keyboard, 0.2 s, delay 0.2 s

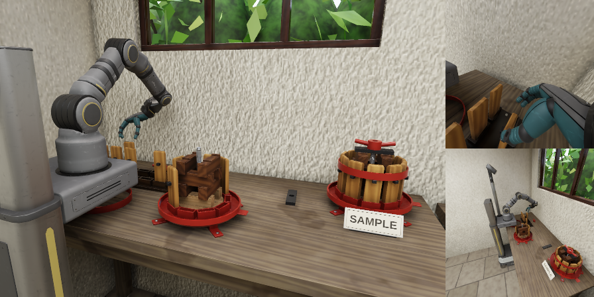R -389 268 1210, -17 87 -47, -94 0 34, 56, tips 13 5 104, 20 73 105, 5 74 105. Base. Camera 444, 0 26 97, 100 0 0

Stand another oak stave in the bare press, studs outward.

> f8
